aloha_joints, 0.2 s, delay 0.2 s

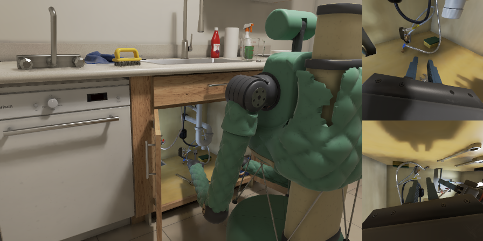R joints -15 7 -15 108 -9 -25 -4, 639 -126 93, 91 18 -38, -29 92 -27, 20. L joints 3 9 -25 92 42 -22 136, 753 -6 97, 76 -57 -30, -63 -76 -18, 24. Torso joints 284. Base. Camera -661 986 906, 82 -50 -28, -52 -86 1
[0.058, 0.161, -0.428, 1.606, 0.725, -0.387, 2.368, 0.22, -0.255, 0.130, -0.263, 1.887, -0.164, -0.435, -0.062, 0.18, 0.284, 0.000, 0.000, 0.000]

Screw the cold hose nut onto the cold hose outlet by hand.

[0.056, 0.132, -0.360, 1.599, 0.470, -0.580, 2.521, 0.22, -0.255, 0.130, -0.263, 1.886, -0.164, -0.433, -0.062, 0.18, 0.284, 0.000, 0.000, 0.000]
